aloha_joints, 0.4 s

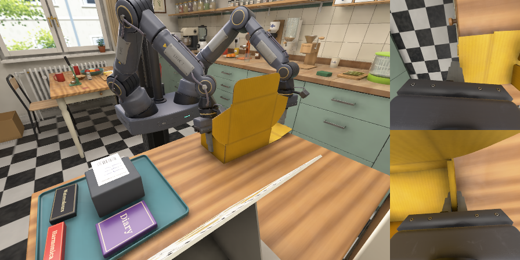R joints -26 47 -6 95 -34 38 51, 519 -49 28, 22 -2 -97, -8 -100 1, 9. L joints 7 40 -10 83 -16 47 -18, 549 337 27, 10 0 -100, -21 -98 -2, 0. Torso joints 513. Base. Camera 947 -425 419, -72 50 -49, 58 81 -2
[0.115, 0.702, -0.181, 1.453, -0.273, 0.827, -0.307, 0.00, -0.449, 0.818, -0.100, 1.664, -0.593, 0.668, 0.894, 0.08, 0.513, 0.000, 0.000, 0.000]

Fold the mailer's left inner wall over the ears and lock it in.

[0.340, 0.552, 0.029, 1.508, 0.067, 0.850, -0.416, 0.00, -0.445, 0.829, -0.098, 1.663, -0.590, 0.658, 0.896, 0.06, 0.513, 0.000, 0.000, 0.000]
